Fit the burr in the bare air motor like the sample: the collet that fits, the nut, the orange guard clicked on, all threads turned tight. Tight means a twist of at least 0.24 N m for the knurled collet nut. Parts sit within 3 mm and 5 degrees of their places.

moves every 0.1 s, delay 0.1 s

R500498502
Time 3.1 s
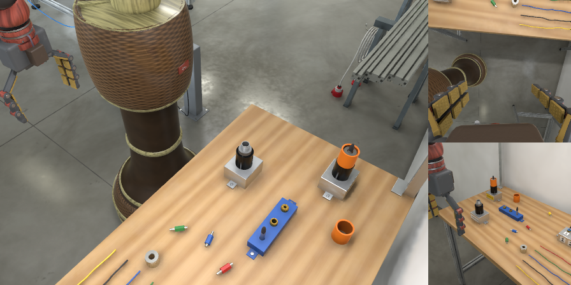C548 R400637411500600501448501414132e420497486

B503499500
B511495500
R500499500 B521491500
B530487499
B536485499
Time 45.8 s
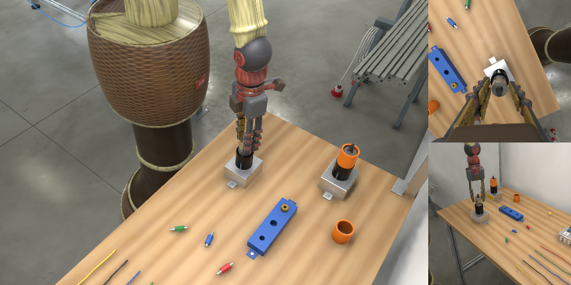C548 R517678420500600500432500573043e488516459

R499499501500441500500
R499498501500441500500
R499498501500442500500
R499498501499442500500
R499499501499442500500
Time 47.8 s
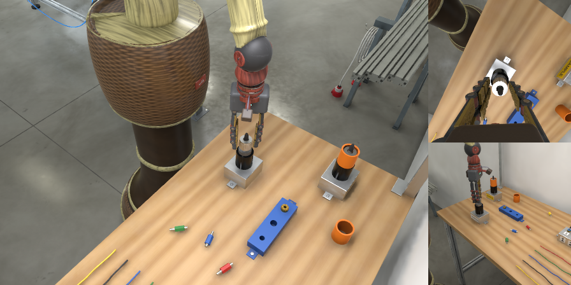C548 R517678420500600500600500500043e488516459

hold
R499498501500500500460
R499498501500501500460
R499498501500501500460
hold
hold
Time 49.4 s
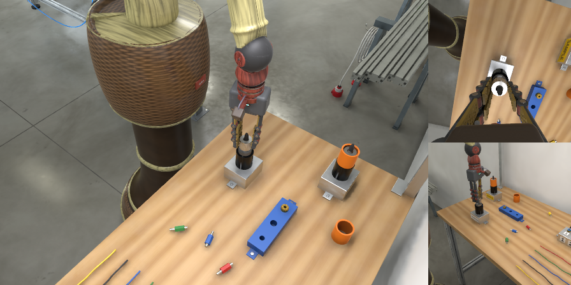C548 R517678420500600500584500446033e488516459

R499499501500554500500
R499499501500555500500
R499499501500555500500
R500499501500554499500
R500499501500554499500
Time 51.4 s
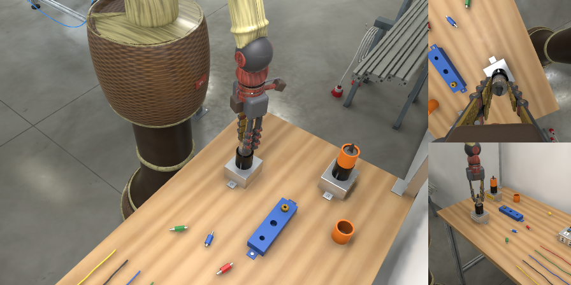C548 R517678420500600501474499597033e488516459

R498499500500554500500
R498499500500554500500
R498499500500551500510
R498499500500533500500
R498499500500513500500
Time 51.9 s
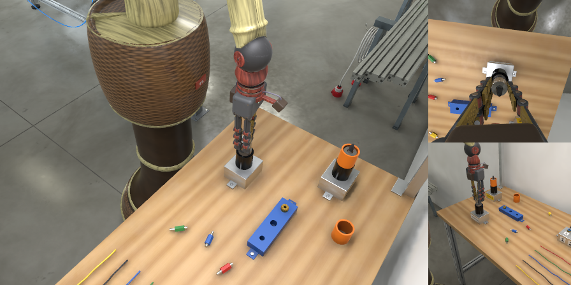C548 R517678420500600500564500577033e488516459

hold
hold
hold
R500498501500496500500
R500498502500477501500
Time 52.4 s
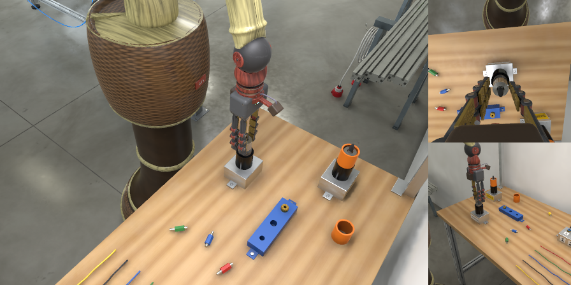C548 R517679420500600500565500576044e488516459

R500498502500455501500
R500499501500444500500
R500499501500442500500
R499498501500442500500
R499498501500441500500
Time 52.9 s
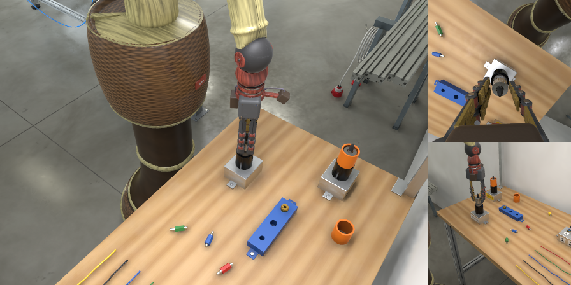C548 R517679420500600500488500599044e488516459

R499498501500441500500
R499499501500442500500
R499498501500442500500
R499498501500442500500
R499498501499441500500
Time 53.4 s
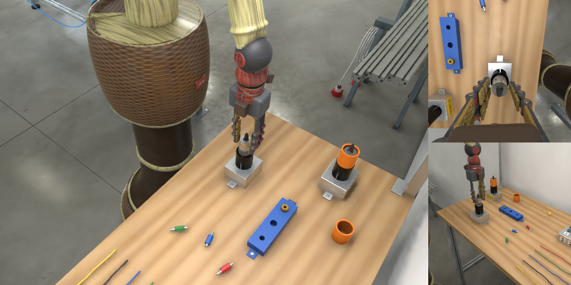C548 R517678420500600500408500539044e488516459

R500499501499441500500
R500499501500442500500
R500499501500442500500
R499498501500442500500
R499498501500441500500
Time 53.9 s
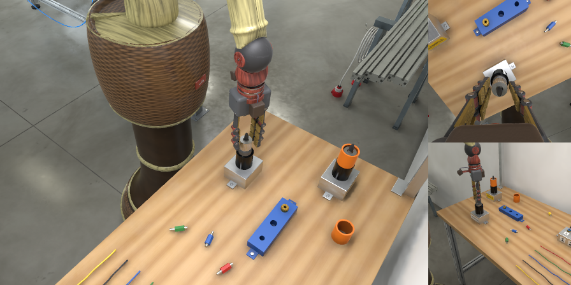C548 R517679420500600500420500440044e488516459

R499498501499441500500
R499499501499442500500
R499499501499442500500
R500498501500442501500
R500498501500441501500
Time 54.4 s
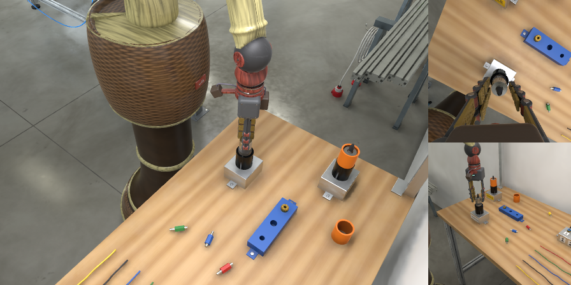C548 R517679420500600500512500401044e488516459

R500498501500441500500
R499499501500442500500
R499499501499442500500
R499499501499442500500
R499498502500445500500
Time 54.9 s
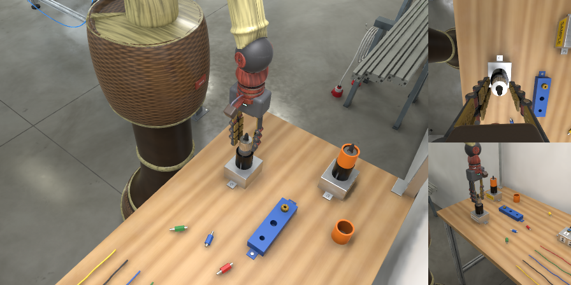C548 R517679420500600500592500460044e488516459

R499498501500465500500
R500498501500486500500
hold
R499498501500500500460
R499499501500501500460
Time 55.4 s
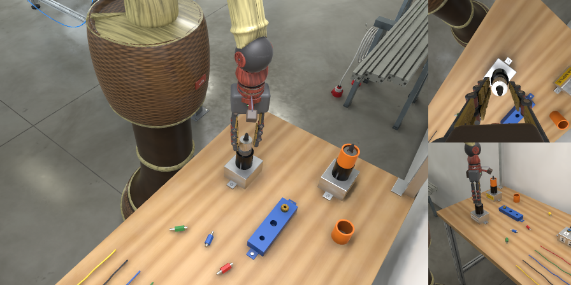C548 R517678420500600500600500502044e488516459

R499499501500501500460
hold
R500498501500500500460
hold
hold
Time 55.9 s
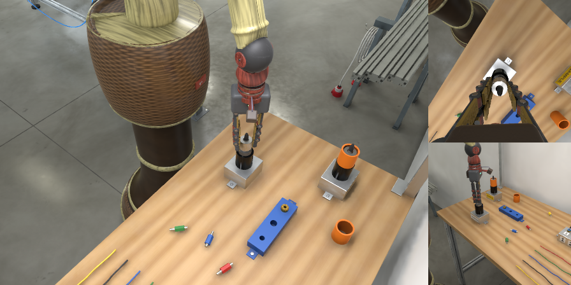C548 R517679420500600500600500501033e488516459

hold
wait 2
R499498501500523499500
R499498501500546499500
R499498501500557500500
R499498501500558500500
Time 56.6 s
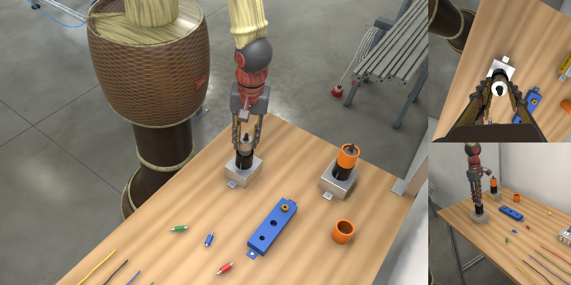C548 R517679420500600500587500452033e488516459

R499498501500559500500
R500498501500559500500
R500498501500558499500
R500498501500558499500
R500498501500558499500
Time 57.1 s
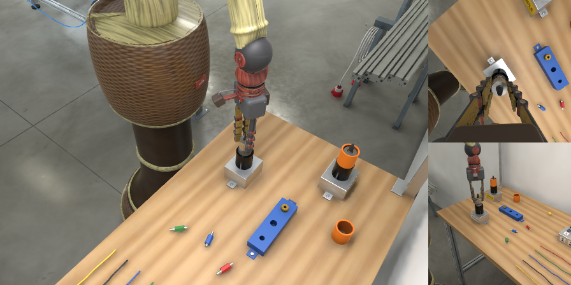C548 R517679420500600500512500401033e488516459

R500498500500559500500
R500498500500559500500
R500498500500558499500
R500498500500558499500
R500498500500559499500
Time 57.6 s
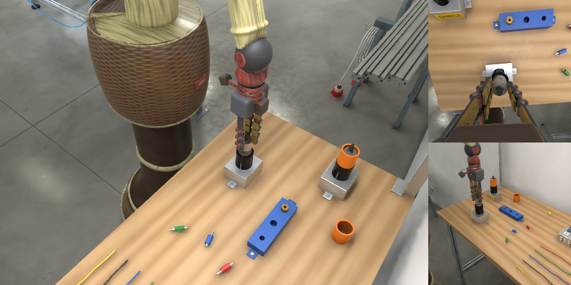C548 R517679420500600500420500439033e488516459

R500498500500559499500
R500498499500558499500
R499498499500558499500
R499498499500558500500
R499498499499559500500
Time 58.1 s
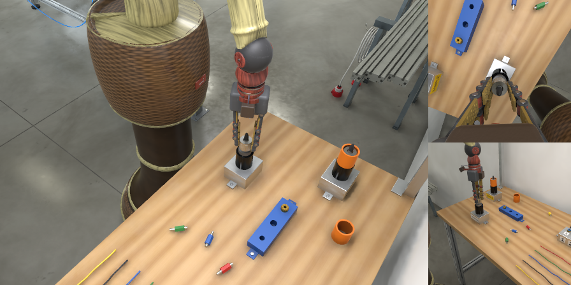C548 R517679420500600501408500538033e488516459

R499498499499559500500
R499498499499558500500
R498498500500558500500
R498498500500558500500
R498498500500559500500
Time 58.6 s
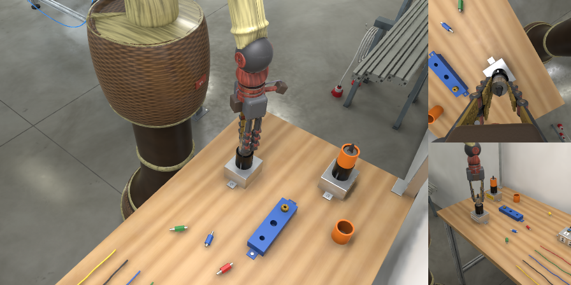C548 R517679420500600501487499599033e488516459

R498498500500559500500
R498498500500555500510
R498498500500535500500
hold
R498498501500502500500
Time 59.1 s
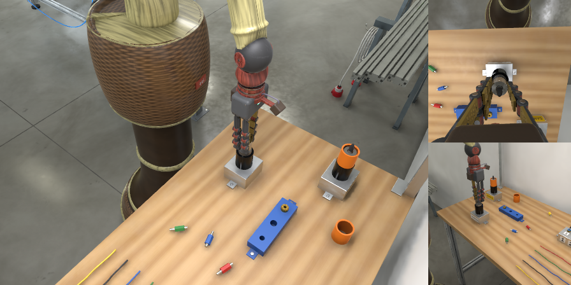C548 R517679420500600500565500576036e488516459

hold
hold
R500499501500496500500
R500499501500477500500
R499499501500455500500
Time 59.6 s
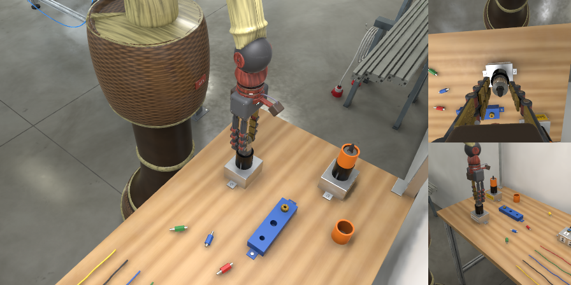C548 R517679420500600500561500579043e488516459

R499498501499444500500
R499498501499442500500
R500498501500441500500
R500499501500441500500
R499499501500442500500
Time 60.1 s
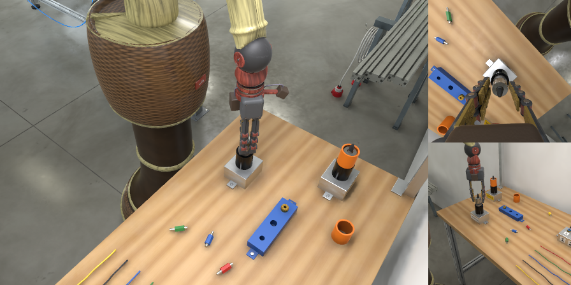C548 R517679420500600500466500594043e488516459

R499498501500442500500
R499498501500442500500
R499498501499441500500
R499499502499441500500
R499498501500442500500
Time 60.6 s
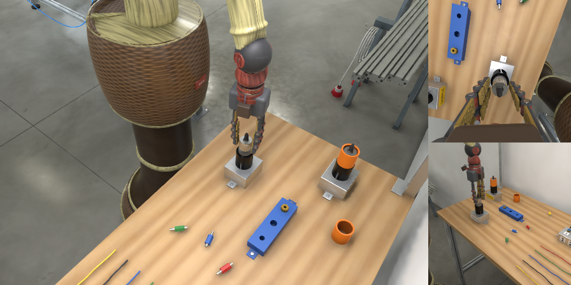C548 R517679420500600500400500508043e488516459

R499499501500442501500
R499499501499442500500
R499499502499441500500
R499498501500442500500
R500498501500442501500
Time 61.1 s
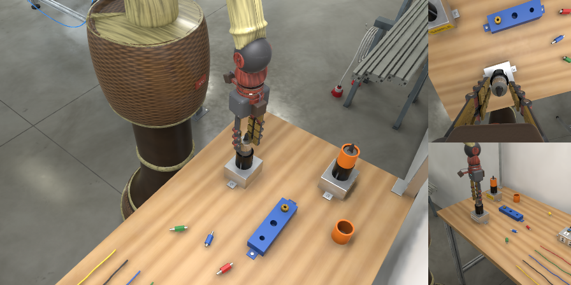C548 R517679420500600500435500424043e488516459

R500498500500442500500
R500499501499441500500
R499499501499441500500
R499498502500441500500
R499498501500442500500
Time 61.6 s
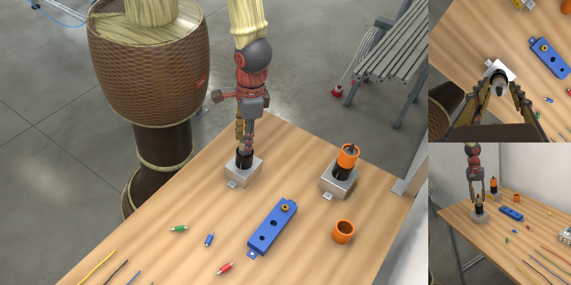C548 R517679420500600500534500406043e488517459

R499498501500442500500
R499499501499446500500
R500498501499465500500
R500499501500486500500
R500498501
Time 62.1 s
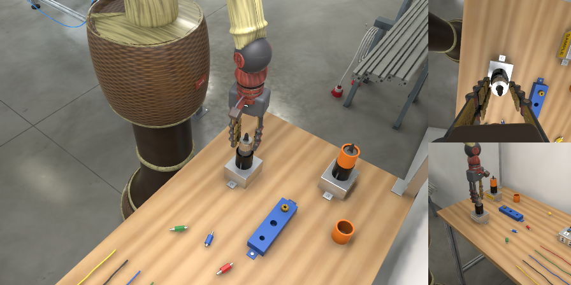C548 R517679420500600500592500461043e488517459

R499498501500500500460
R499498501500500500460
R499499501500500500460
hold
hold
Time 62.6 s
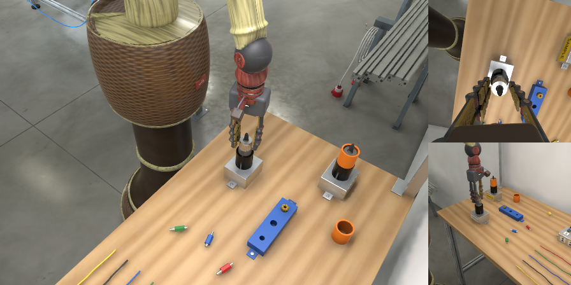C548 R517679420500600500592500462042e488517459

R499498501500500500460
hold
hold
hold
hold
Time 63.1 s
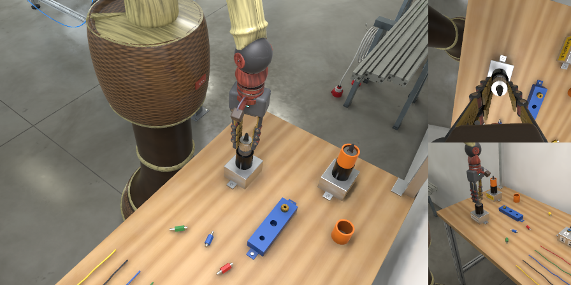C548 R517679420500600501592500462034e488517459

hold
hold
R499498502
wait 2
R499498502500522500500
R499498502500543500500
R499498502500554500500
R499498502500554500500
R499498502500554500500
